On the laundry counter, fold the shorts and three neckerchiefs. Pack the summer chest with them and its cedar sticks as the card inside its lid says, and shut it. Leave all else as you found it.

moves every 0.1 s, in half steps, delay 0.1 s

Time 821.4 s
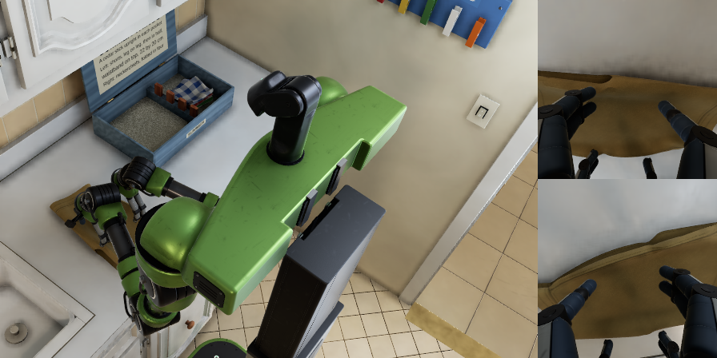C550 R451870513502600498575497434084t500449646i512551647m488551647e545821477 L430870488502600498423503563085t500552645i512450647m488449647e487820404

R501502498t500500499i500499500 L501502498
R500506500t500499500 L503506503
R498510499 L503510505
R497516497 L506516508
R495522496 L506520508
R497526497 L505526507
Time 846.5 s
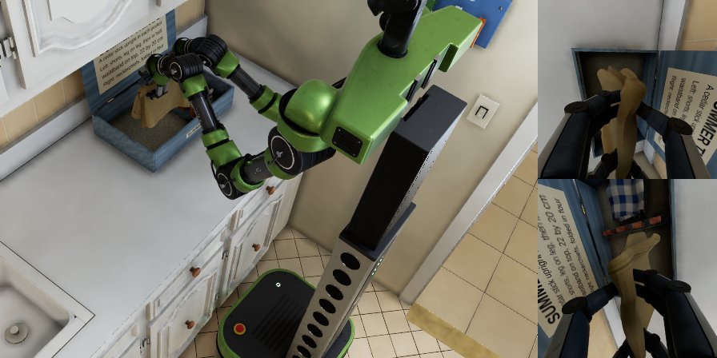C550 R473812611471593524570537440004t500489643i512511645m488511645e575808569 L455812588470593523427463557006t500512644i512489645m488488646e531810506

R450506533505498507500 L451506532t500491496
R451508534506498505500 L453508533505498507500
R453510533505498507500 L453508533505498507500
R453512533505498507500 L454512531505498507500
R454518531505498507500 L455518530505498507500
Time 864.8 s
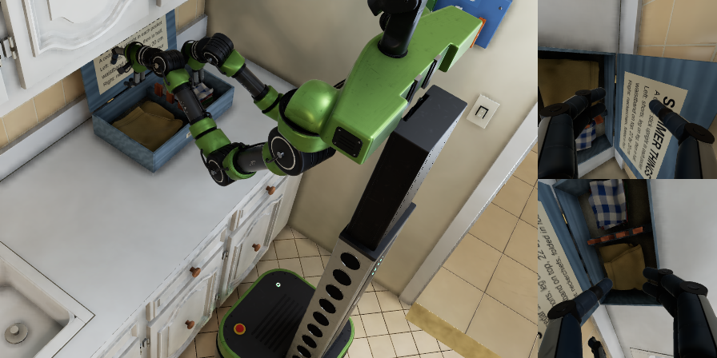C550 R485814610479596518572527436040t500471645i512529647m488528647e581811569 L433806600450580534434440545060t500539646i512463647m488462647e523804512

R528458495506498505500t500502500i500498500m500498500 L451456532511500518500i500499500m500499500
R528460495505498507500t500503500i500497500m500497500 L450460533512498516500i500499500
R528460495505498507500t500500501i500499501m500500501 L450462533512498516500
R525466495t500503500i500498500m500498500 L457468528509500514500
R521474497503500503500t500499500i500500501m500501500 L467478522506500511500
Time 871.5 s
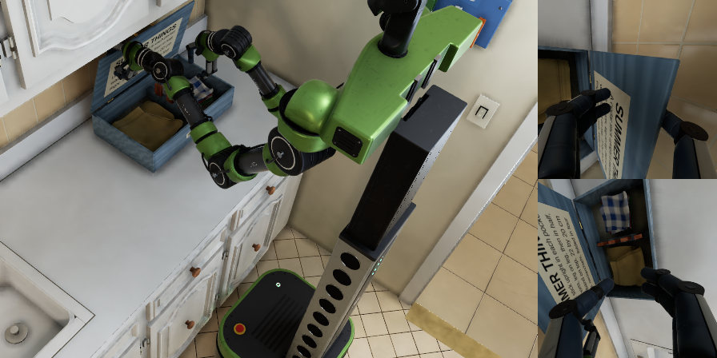C550 R493802609474594522571534439036t500472645i512526647m488526647e583812568 L430804602438567542445426537045t500532646i512469647m488470647e527807509

L534518476
L534518476
L534520476
L533520478
L533520478
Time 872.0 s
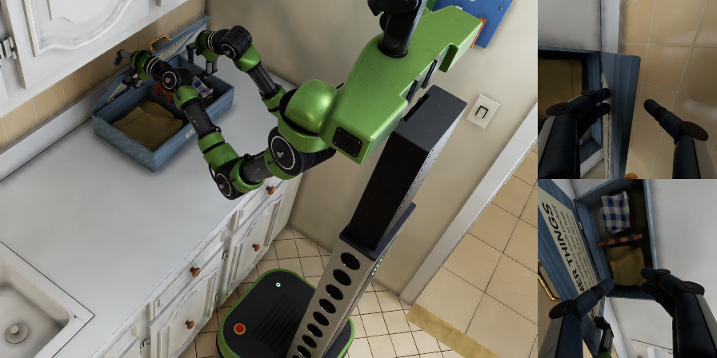C550 R493802609474594522571534439036t500472645i512526647m488526647e583812568 L437808598438567542445426537045t500532646i512469647m488469647e532812504

L533522478502500501500
L533522478502500504500
L533524478502500504500i500501500m500501500
L531526480502500504500
L531526480503500505500
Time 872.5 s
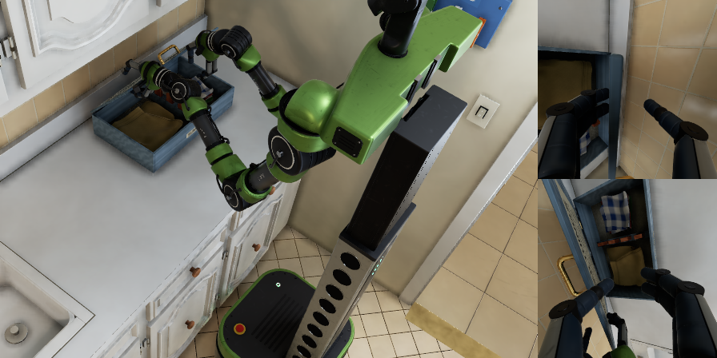C550 R493802609474594522571534439036t500472645i512526647m488526647e583812568 L444813593437565542446424537046t500532646i512469647m488469647e538816497

L530526481
L527526481505500504500i500502500m500502500
L526526483505500504500
L526528483i500502499
L524528484502500504500i500502499
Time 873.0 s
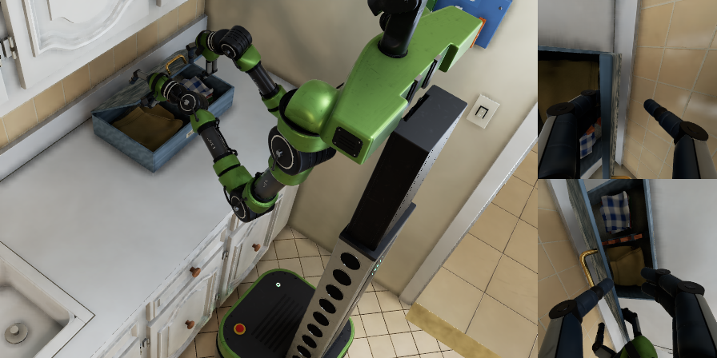C550 R493802609474594522571534439036t500472645i512526647m488526647e583812568 L450819589435562544448422535045t500532646i512469647m488469647e544819491

L523526486502500504500i500502499m500502499
L519524487502500504500
L516522488502500504500
L515520489i500502500
L514518491503500503500
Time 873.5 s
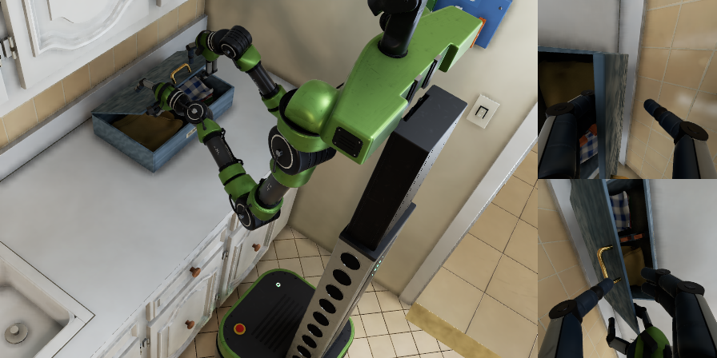C550 R493802609474594522571534439036t500472645i512526647m488526647e583812568 L454824587433560545451420534045t500532646i512470646m488470646e548821486

L511512494
L508510494
L505506497
hold
hold
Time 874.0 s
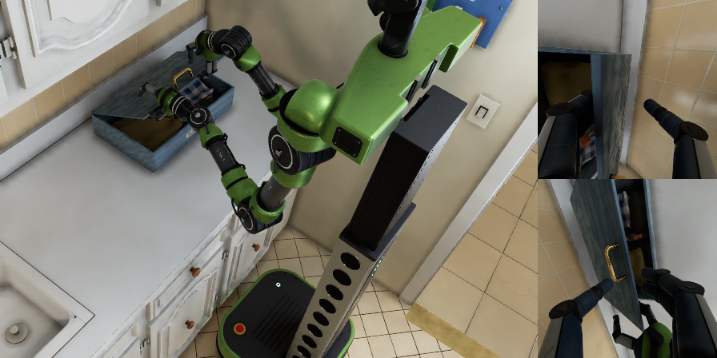C550 R493802609474594522571534439036t500472645i512526647m488526647e583812568 L455826586433559545451419533045t500532646i512470647m488470646e549821484

Lm500502500
hold
R501500498i500499500m500499500
R496500505497500497500t500504499i500497499m500497499
R488502511495500493500t500502500i500498500m500499500
R476506519491502489500t500503499i500497499m500497499
R469510526488502487500t500500501i500499501m500499501
R468512528485504484500t500502500i500498500m500498500
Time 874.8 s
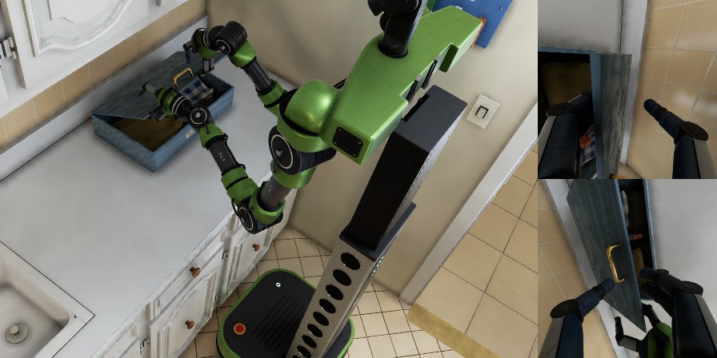C550 R489803612479596518573527437031t500475645i512524646m488524646e578809571 L455826586433559545451419533045t500532646i512470647m488470647e549821484

R469516526485504484500t500501501i500499501
R472520523485504484500t500503499i500497499m500497499
R476524519486502485500t500500501i500499500m500499500
R478528516491502489500i500501500m500500501
R484532512i500501500
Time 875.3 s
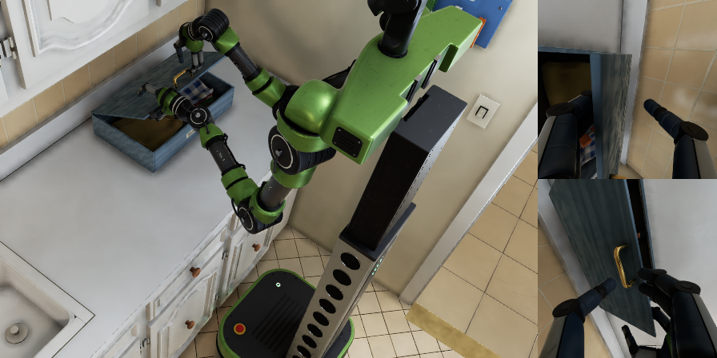C550 R483808617492599507573511433028t500476646i512522646m488522646e569801577 L455826586433559545451419533045t500532646i512470647m488470647e549821484

R489532509m500501500
R495526506t500500499
R499518502
R500508500
hold
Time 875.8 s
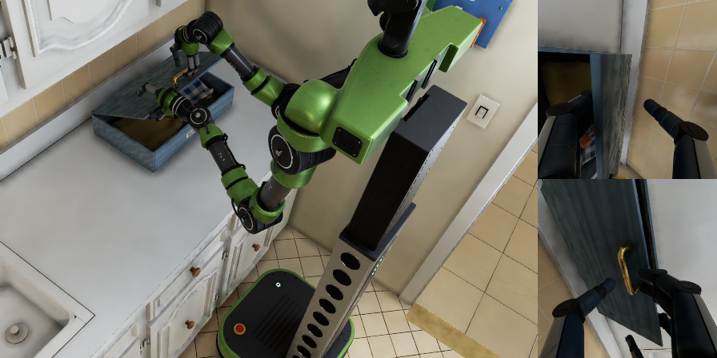C550 R481813618492599507573510433029t500476645i512523646m488523646e569801577 L455826586433559545451419533045t500532646i512470647m488470647e549821484

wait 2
R503504500
R502510501
R502514501
R502514501
R502514501
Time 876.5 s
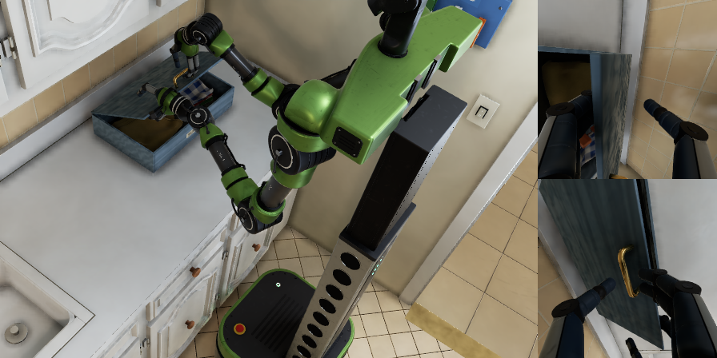C550 R481815619492599507573510433029t500476645i512523646m488523646e570802577 L455826586433559545451419533045t500532646i512470647m488470647e549821484

R499514502
R499514502
R500514500
R502514501
R502514501
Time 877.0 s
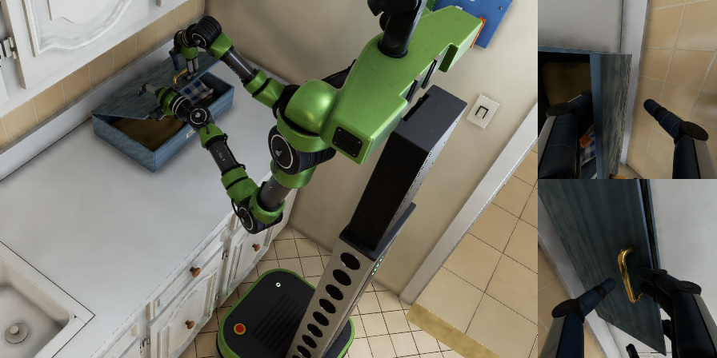C550 R481818619492599507573510433029t500476645i512523646m488523646e570803577 L455826586433559545451419533045t500532646i512470647m488470647e549821484

R500512503
R502510501
hold
Lm500502500
R501500498
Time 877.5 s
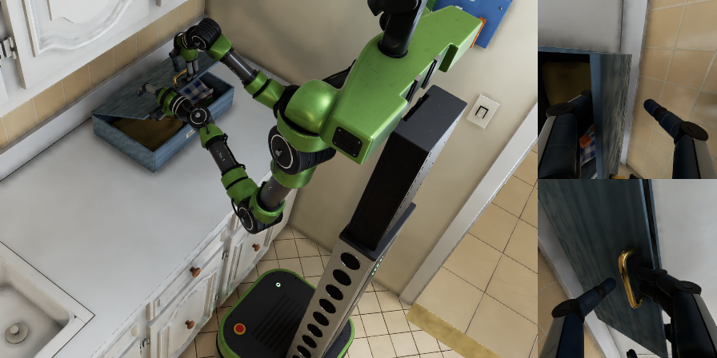C550 R480819620492599507573510433028t500477645i512522646m488522646e571803577 L455826586433559545451419533045t500532646i512470647m488470647e549821484

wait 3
Rt500501500m500499500
Rt500503499i500498499m500497499
Rt500501500i500499500m500499500
Rt500502500i500499500m500498500
Rt500507498i500495499m500494499
Rt500500501i500500501m500500501
Rt500504499i500496499m500496499
Rt500498502i500501501m500500501 Li500503499
Rt500501500i500498500m500498500
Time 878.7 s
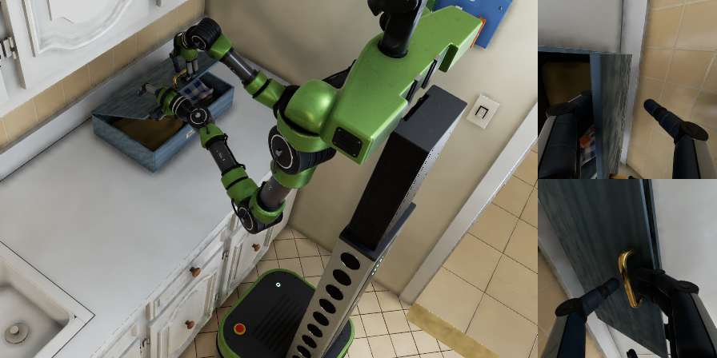C550 R480819620492599507573510433021t500480645i512519646m488518646e571803577 L455826586433559545451419533045t500532646i512470646m488470647e549821484

Rt500499501i500500501m500500501
Rt500504500i500496500m500497500
Rt500503499i500498499m500498499
Rt500509497i500493498m500492498
Rt500501500i500499500m500499500 Li500502500
Rt500505499i500496499m500496499
Rt500508497i500494498m500493497
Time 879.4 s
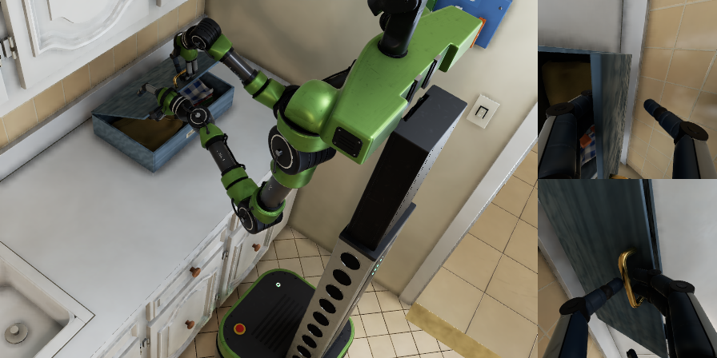C550 R480819620492599507573510433011t500486644i512515646m488514646e571803577 L455826586433559545451419533045t500532646i512470646m488470647e549821484

Rt500508497
Rt500509496i500493498m500491497
Rm500491497
Rt500510496i500493498m500489497 Lm500502499
Rm500489496
hold
Rt500511496m500489496
Lm500501500
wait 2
Rt500511495i500492497m500488495 L503502497
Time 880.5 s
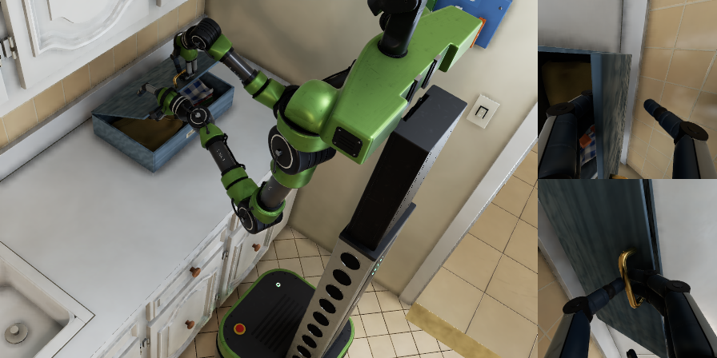C550 R480819620492599507573510433004t500490644i512510645m488513646e571803577 L455826586433559545451419533045t500532646i512470647m488470646e549821484

L505504497
L508506494
L512506492i500501500m500501500
L516504490i500499500m500499500
L518500489
L514498491
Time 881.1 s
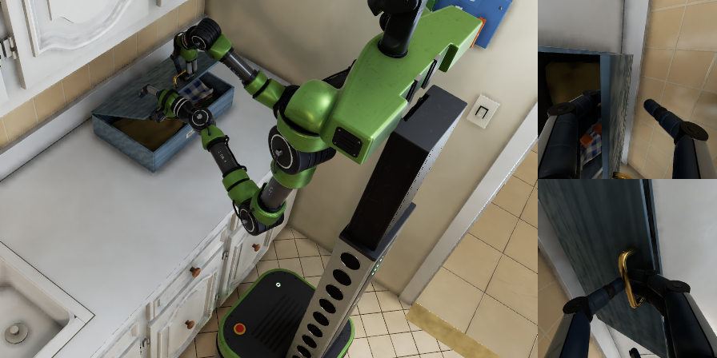C550 R480819620492599507573510433004t500490643i512510645m488513646e571803577 L457827585433559545451419533044t500532646i512471646m488471646e551822482

hold
hold
hold
L511492494
L522484487
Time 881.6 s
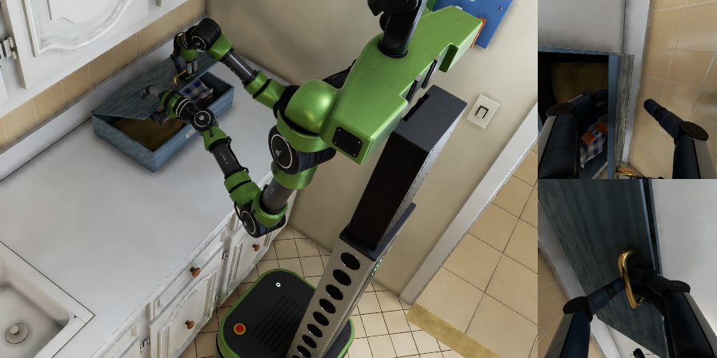C550 R480819620492599507573510433004t500490643i512510645m488513646e571803577 L458826584433559545451419533045t500532646i512470646m488470646e551822482

L535472478
L545468470
L549470466
L551478463498500499500t500501499i500498500m500498500
L550486461495500493500
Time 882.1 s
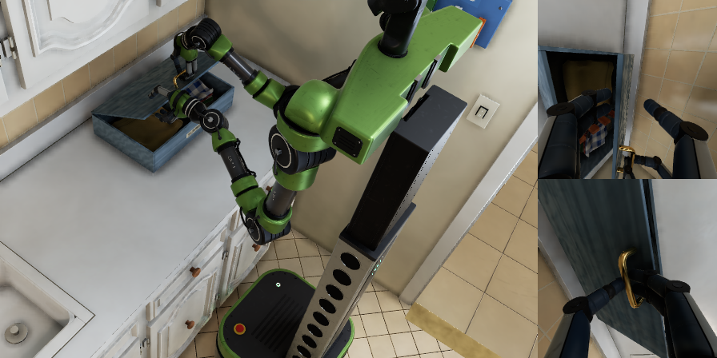C550 R480819620492599507573510433004t500490643i512510645m488513646e571803577 L467820578433559545451419533045t500532646i512470646m488470646e556823475

L550494458491498489500t500503500i500496500m500497500
R503502497 L547498456489498485500i500497500
R505504497502500501500 L543500450490498484500t500504500i500496500m500496500
R508510494 L542502446489498482500m500497500
R512512492503500503500 L540504442489498482500t500504500i500496500m500496500
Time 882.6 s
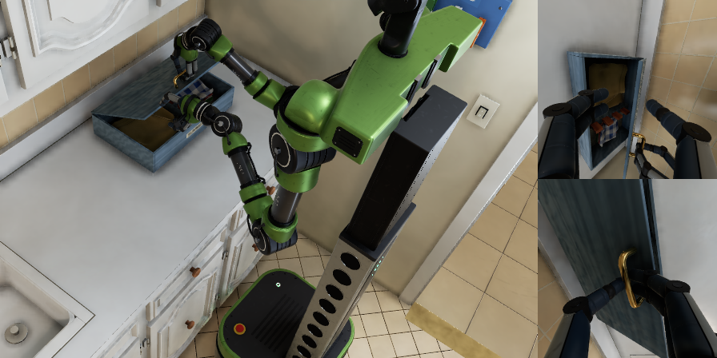C550 R481820619492599507573511433004t500490643i512510645m488513646e572804576 L477819567439569540443427538053t500536645i512466646m488466646e561823468

R514518491505498504500 L540506439488498484500
R515520489503498505500 L536508438489498485500i500497500m500497500
R518524489503498505500 L530508444491498486500
R519526487503500505500 L523508456494498489500t500501500
R519530487506500505500 L514506472495500493500
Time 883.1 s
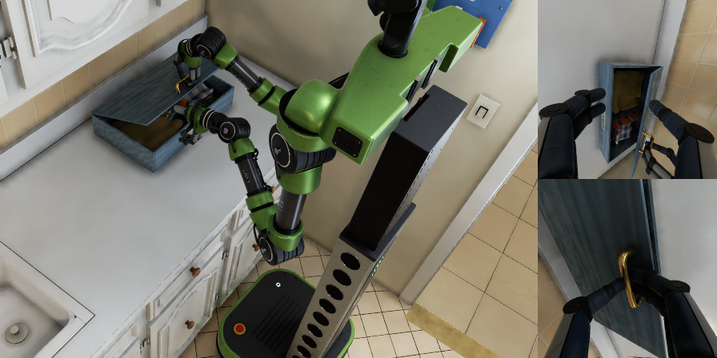C550 R484825617488599510574515434004t500490643i512510645m488513646e577808574 L484821555447578534434437542059t500538646i512462646m488462646e565823460

R519530487506498505500
R519532487506498505500
R516532488505498507500
R516534488505498507500
R516534488505498507500
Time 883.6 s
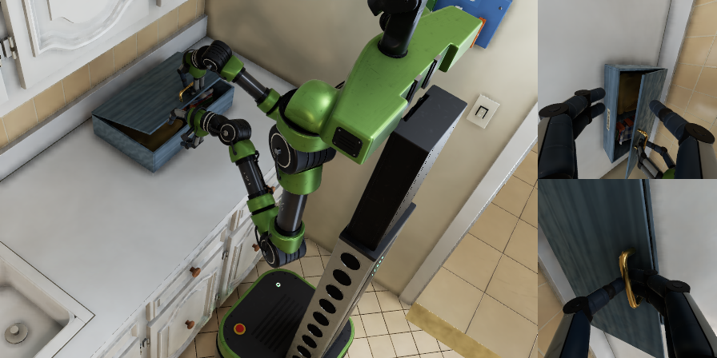C550 R487832615484598514574521436004t500490643i512511645m488512646e585813570 L485821554448579533434438543060t500539646i512462646m488462646e565823459

R515534489505498507500
R515534489506500505500
R515532489506500505500
R514530491505498507500
R512528492503498505500
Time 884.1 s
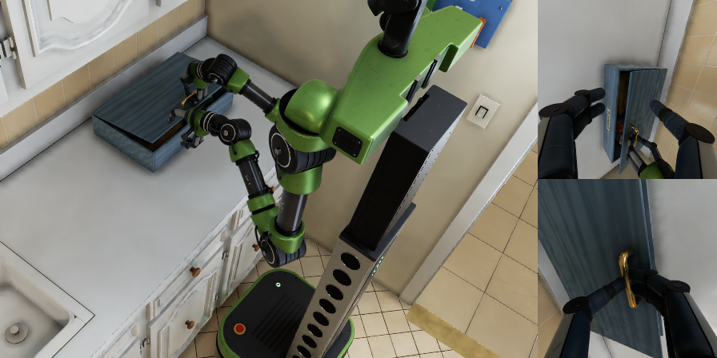C550 R489840613479596518573527438004t500490643i512511645m488512646e592817567 L485821554448579533434439543060t500539646i512462646m488462646e565823459

R511526494503498505500t500510496i500490496
R509522492
R508520494503500503500
R507516495
R507512495502500501500
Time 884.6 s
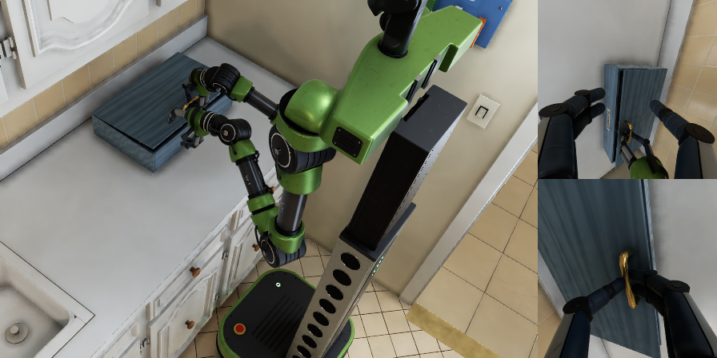C550 R491845613477595520573530439004t500490643i512511645m488512646e596818566 L485821554448579533434438543060t500539646i512462646m488462646e565823459

R505506497
hold
R503500497
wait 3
R503500497
R503504497502500501500
hold
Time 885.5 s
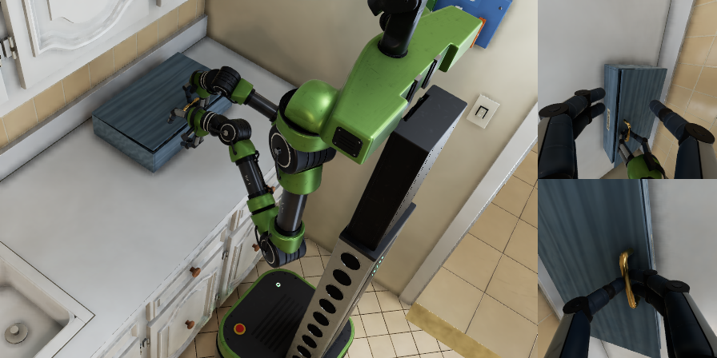C550 R491846613476595520573531439004t500490643i512510645m488512646e597818566 L485821554448579533434438543060t500539646i512462646m488462646e565823459

R504506498
R504506498
R504506498500500503500
R504506498
R504506498
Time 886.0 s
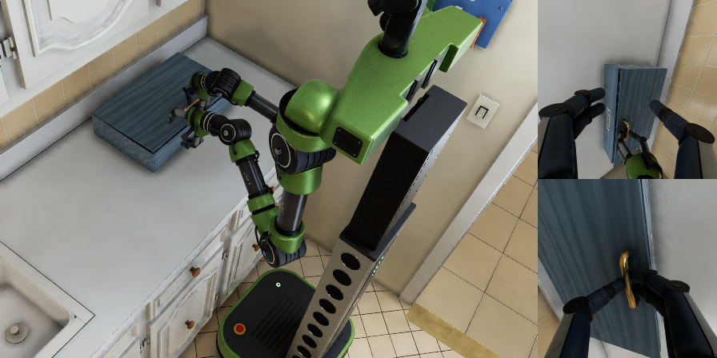C550 R491847612475595521572532439004t500490643i512510645m488512646e599819565 L485821554448579533434438543060t500539646i512462646m488462646e565823459

R503506497
R503506497
R503506497502498501500
Rt500509497i500489495m500489496
R504504498
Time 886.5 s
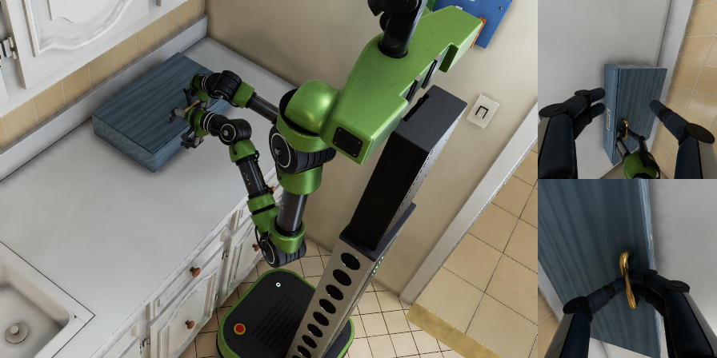C550 R491849612474594521573533440004t500490643i512510645m488512646e599819565 L485821554448579533434438543060t500539646i512462646m488462646e565823459

R504504498
R504506498
R503506497
R503506497
R503506497t500511495i500489495m500489496
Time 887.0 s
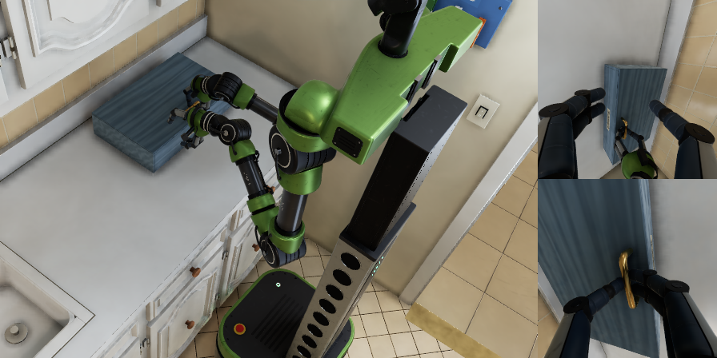C550 R491850612474594521573534440003t500489644i512510645m488511646e600819565 L485821554448579533434438543060t500539646i512462646m488462646e565823459

R504506498
hold
hold
R504500498502500501500t500513495i500492497m500493498
hold
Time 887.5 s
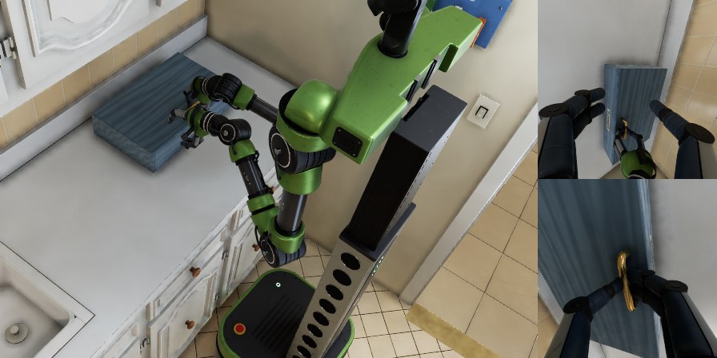C550 R491851612474594521573534440000t500490644i512507644m488507645e600819565 L485821554448579533434439543060t500539646i512462646m488462646e565823459

R504500498500500500500m500495498
Rt500513495i500492497
Rm500494497
Ri500492497
hold
